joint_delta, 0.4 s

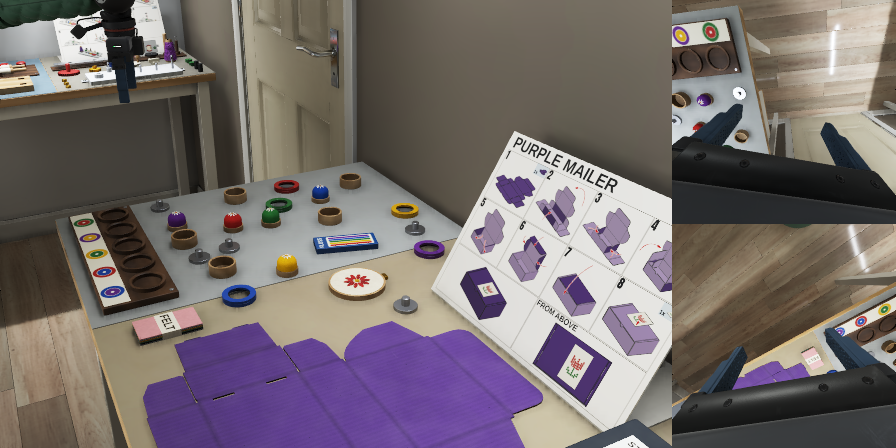R joints 104 56 -89 114 -78 98 -121, 690 -266 268, 0 0 -100, 0 100 0, 110. L joints 99 58 -89 94 95 -98 37, 811 416 232, 0 0 -100, 0 100 0, 110. Torso joints 549. Base. Camera 1072 -1204 647, 11 90 -43, 99 -13 -1

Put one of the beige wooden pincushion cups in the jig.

L500500500501500500500500 B539499523
